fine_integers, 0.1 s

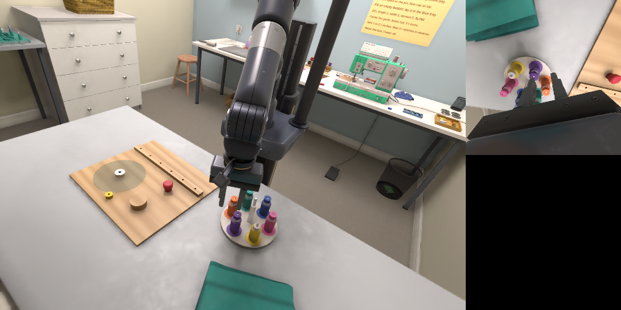R 519 181 110, 0 0 -100, 42 -91 0, 32. Base. Camera 889 354 546, -72 -37 -58, -54 83 14
51898,18086,11005,30656,6818,-66,3226,0,0,0

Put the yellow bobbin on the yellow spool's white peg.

53671,13624,11562,30583,7094,-89,3226,-1,-7,-1
